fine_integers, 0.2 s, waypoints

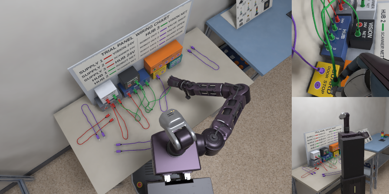R 541 -104 141, 74 -7 -67, 11 99 2, 2, tips 13 30 105, 13 52 105, 5 38 53, -8 35 47, -18 35 43. Base. Camera -53 111 1322, 38 -3 -92, -9 -100 -1
54135,-10371,14117,1339,23008,-364,202,1335,3003,10450,1287,5170,10537,527,3760,5291,-802,3530,4697,-1829,3510,4280,0,0,0

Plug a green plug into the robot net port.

54864,-6892,15606,-2307,22978,1338,37,1459,4120,10101,1458,3985,10148,524,3764,5286,-807,3543,4677,-1783,3429,4343,1,3,-2
